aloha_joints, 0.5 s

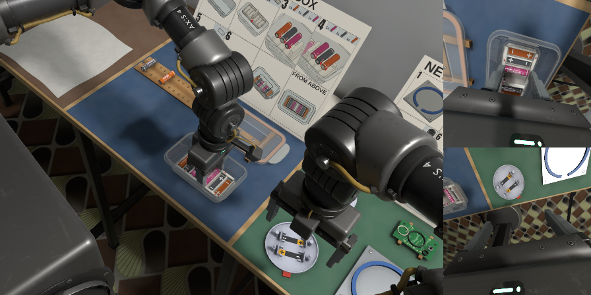R joints 115 35 -114 128 -71 11 -8, 429 -234 181, 0 0 -100, 15 -99 0, 110. L joints 92 0 -114 96 -66 0 -75, 463 19 29, 0 0 -100, -99 -17 0, 52. Torso joints 782. Camera 90 -334 825, 44 39 -81, 74 -66 9
[1.614, 0.003, -1.988, 1.667, -1.152, 0.004, -1.316, 0.47, 2.015, 0.608, -1.982, 2.231, -1.238, 0.197, -0.138, 1.00, 0.782]

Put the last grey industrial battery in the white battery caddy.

[1.725, 0.061, -1.948, 1.757, -1.181, 0.085, -1.288, 0.47, 2.013, 0.604, -1.982, 2.228, -1.237, 0.197, -0.137, 1.00, 0.783]
